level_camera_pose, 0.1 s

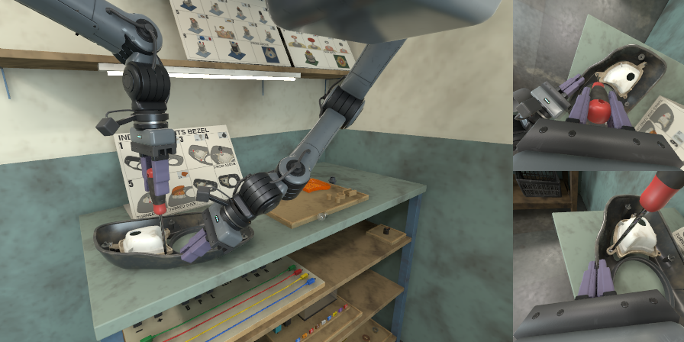R -153 321 507, -76 65 -1, -33 -38 86, 6. L -213 174 527, -3 100 -1, -74 -1 67, 32. Base. Camera 1217, -1 26 96, 100 2 0
R462580377424565499467462586006 L447544382497600499426499567032 B500500500

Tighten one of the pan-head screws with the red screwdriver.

R462580377424565500467461586000 L446543382497600498425499566000
